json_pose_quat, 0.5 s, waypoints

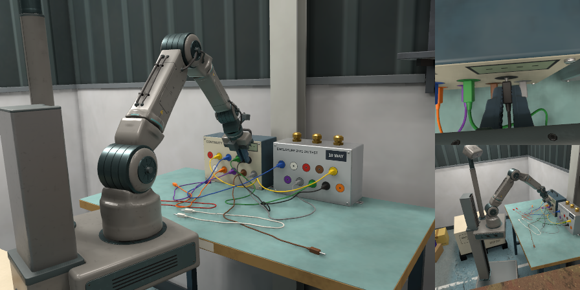R 668 229 127, 48 11 -87, 21 -98 -1, 11. Base. Camera -335 -818 450, 63 76 -18, 77 -64 -4
{"arm": {"position": [0.668, 0.229, 0.127], "rotation": [0.029, -0.961, -0.099, -0.255], "gripper": 0.011}, "base": [0.000, 0.000, 0.000]}

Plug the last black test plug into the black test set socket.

{"arm": {"position": [0.683, 0.232, 0.127], "rotation": [0.029, -0.962, -0.096, -0.254], "gripper": 0.000}}
